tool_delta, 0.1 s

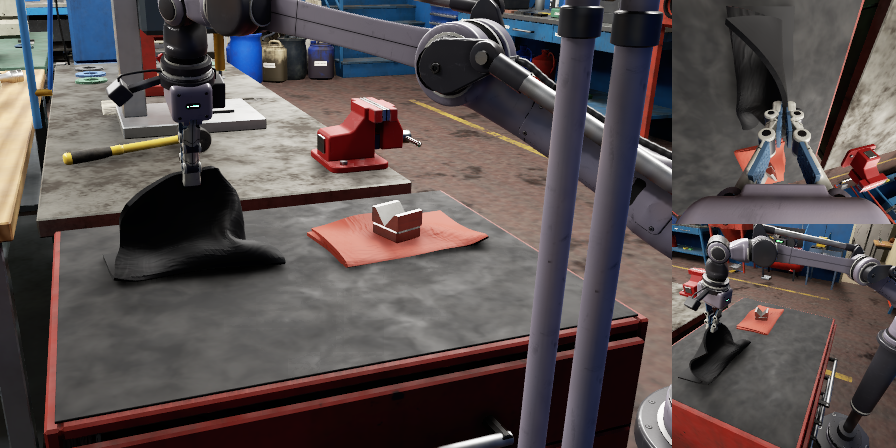R -202 278 968, -8 96 27, -34 -28 90, 3. Camera 411, 0 34 94, 100 0 0

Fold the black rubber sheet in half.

R496497499501500503497
